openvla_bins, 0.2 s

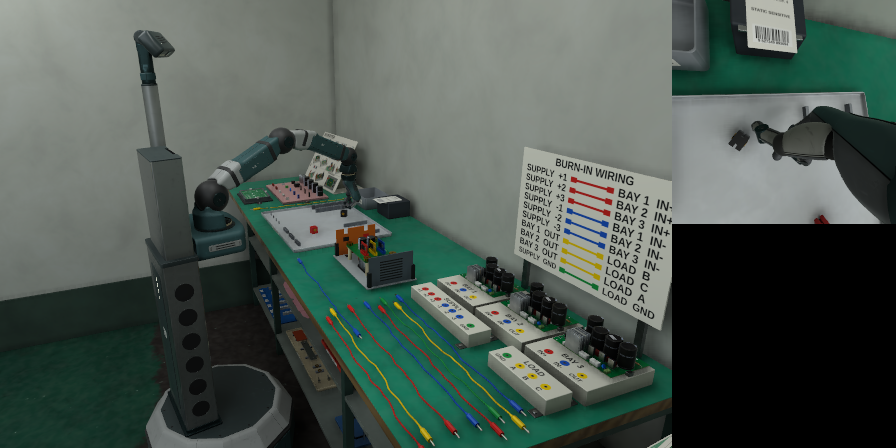R 34 -74 2209, -52 68 51, 74 66 -13, 0, tips 68 52 108, 20 43 118, 5 35 74. Base. Camera 1527, -3 -94 -33

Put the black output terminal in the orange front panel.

127 131 136 128 130 129 0 128 128 128 128 128 128 128 128 128 128 128 128
